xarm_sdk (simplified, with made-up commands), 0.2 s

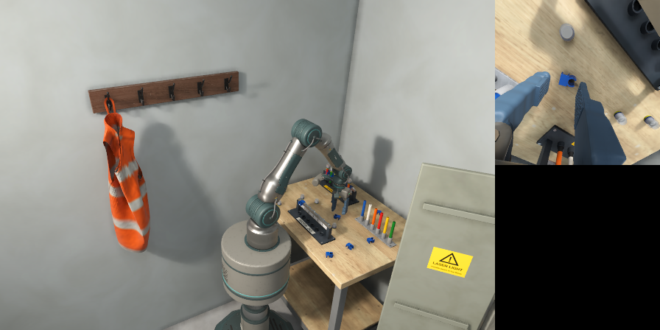R 501 128 59, -2 3 -100, -59 81 4, 46. Base. Camera -415 -1244 1218, 25 84 -49, 96 -29 0
arm.set_servo_cartesian([501.0, 128.2, 58.6, 177.9, 0.0, -144.0])
arm.set_gripper_position(437)
base.move(0.0, 0.0, 0.0)

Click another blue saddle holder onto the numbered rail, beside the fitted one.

arm.set_servo_cartesian([500.7, 128.7, 47.0, 178.2, 0.4, -143.5])
base.move(0.1, 0.1, 0.0)
